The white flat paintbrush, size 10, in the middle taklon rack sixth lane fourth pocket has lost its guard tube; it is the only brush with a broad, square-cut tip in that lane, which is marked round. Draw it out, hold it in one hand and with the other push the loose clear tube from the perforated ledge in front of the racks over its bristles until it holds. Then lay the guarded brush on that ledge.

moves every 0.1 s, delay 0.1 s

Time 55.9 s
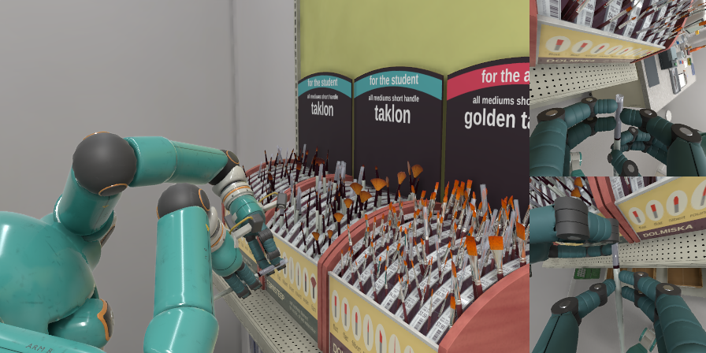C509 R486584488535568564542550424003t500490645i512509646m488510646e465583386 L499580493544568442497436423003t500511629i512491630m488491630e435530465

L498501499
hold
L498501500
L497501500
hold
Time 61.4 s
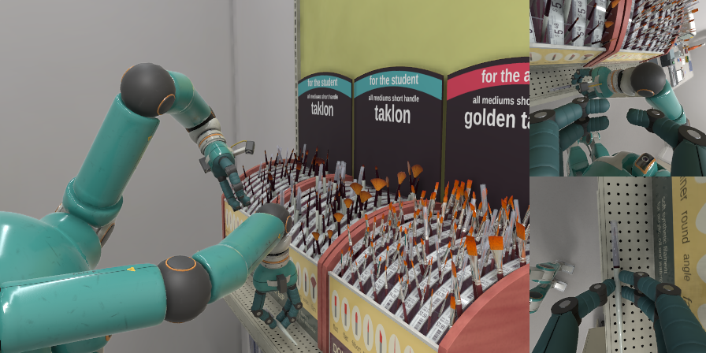C509 R501623531503596529595488530003t500489645i512509646m488510646e463575450 L483560540541569441496437423019t500519629i512483630m488483630e445503503

R504511502
R504509501
R504508501
R502507501
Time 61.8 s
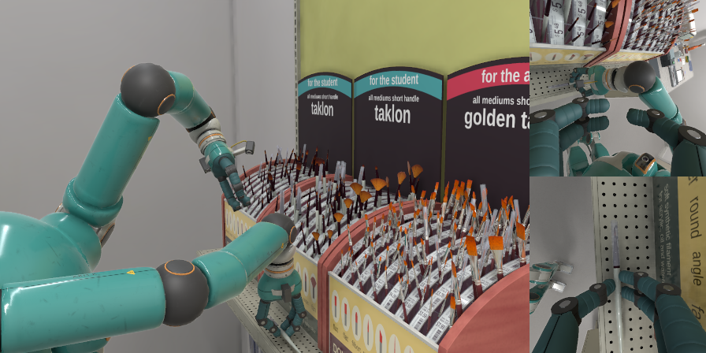C509 R503627532503596529594488530003t500489645i512509646m488510646e461576452 L483560540541569441496437423019t500519629i512483630m488483630e445503503

R502505501
hold
R500501500
R500501500
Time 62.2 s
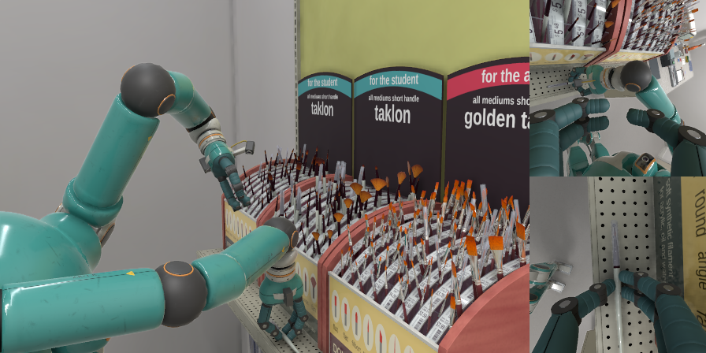C509 R504628532503596529594487530003t500489645i512509646m488510646e461577453 L483560540541569441496437423019t500519629i512483630m488483630e445503503

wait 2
R500500500t500511495i500491496m500489495
R500499500t500504499i500497499m500496499
Rt500499500i500501500m500501500
R500498500t500498500i500502500m500502500
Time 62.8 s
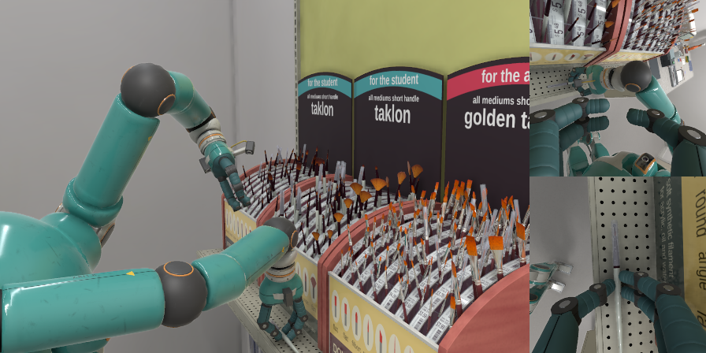C509 R504628532503596529595488530004t500488646i512510646m488510646e461577453 L483560540541569441496437423019t500519629i512483630m488483630e445503503

R500494500t500497500i500503500m500503500
R500489500t500496500i500504500m500504500
R497481499t500496500i500505500m500505500
R492474497
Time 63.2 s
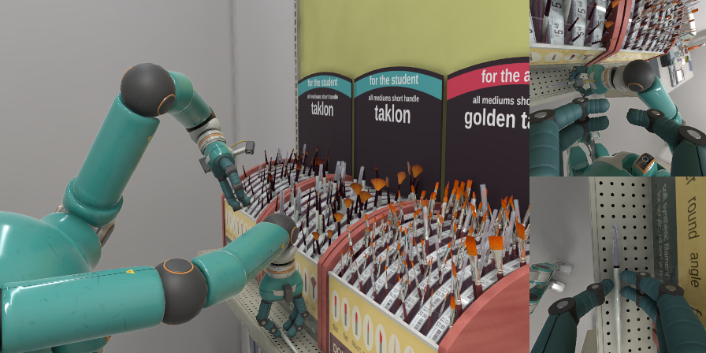C509 R503625532503596529595488530012t500485646i512513646m488514646e461574452 L483560540541569441496437423019t500519629i512483630m488483630e445503503

R487472495t500498500e507485486
R484474495
R485478495
R488484496i500501500 L500501500
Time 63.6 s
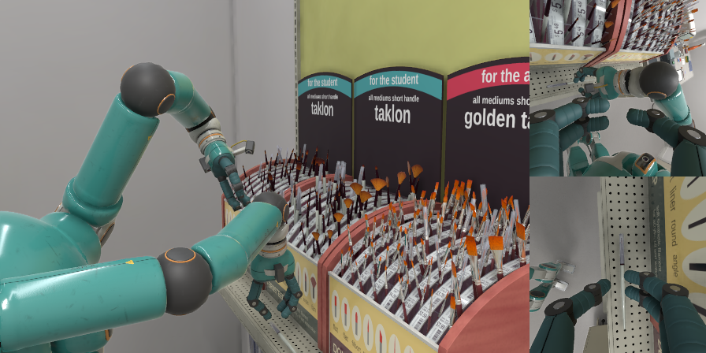C509 R497612530504596529594487530017t500482646i512516646m488517646e464569446 L483560540541569441496437423019t500519629i512483630m488483630e445503503

R494491498
hold
R500500500
hold
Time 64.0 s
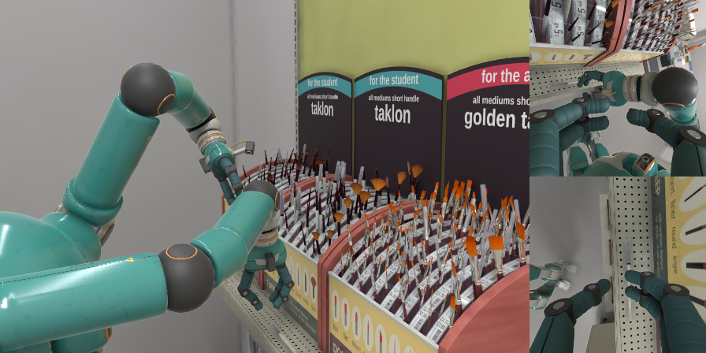C509 R496610529503596529595487530018t500482646i512517646m488517646e465568445 L483560540541569441496437423019t500519629i512483630m488483630e445503503

hold
hold
hold
R500500500
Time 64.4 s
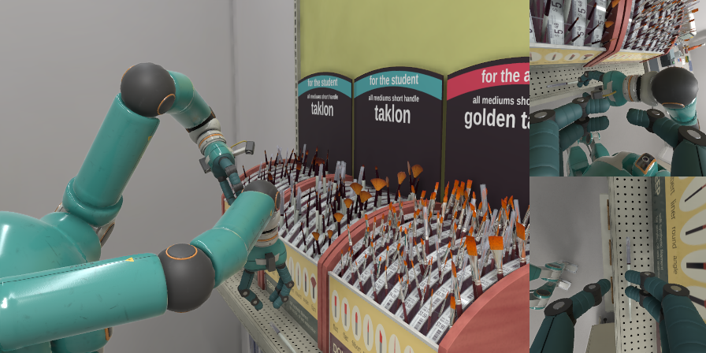C509 R496610529503596529595488530018t500482646i512517646m488517646e465568445 L483560540541569441496437423019t500519629i512483630m488483630e445503503

hold
hold
hold
hold
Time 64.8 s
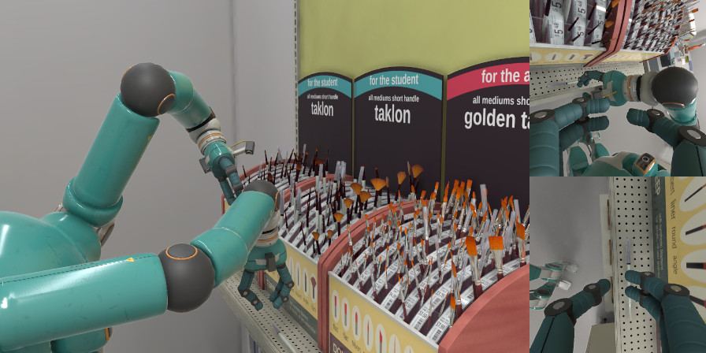C509 R496610529503596529595488530018t500482646i512517646m488517646e465568445 L483560540541569441496437423019t500519629i512483630m488483630e445503503

done
